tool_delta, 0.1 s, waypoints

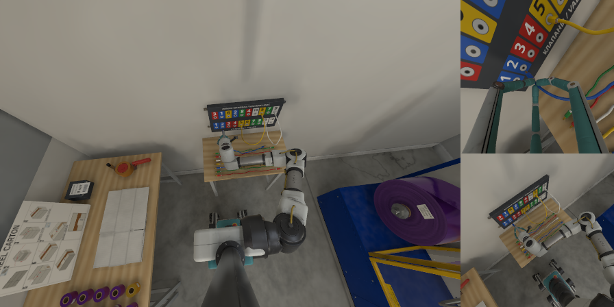R -51 965 623, -11 61 79, 8 80 -60, 4, tips 0 -12 201, 6 0 196, -7 -1 196. Base. Camera 1137, 0 90 45, 100 0 0

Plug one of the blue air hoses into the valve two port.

R500496505500500500505t500505498i483494492m517495492 B500500500
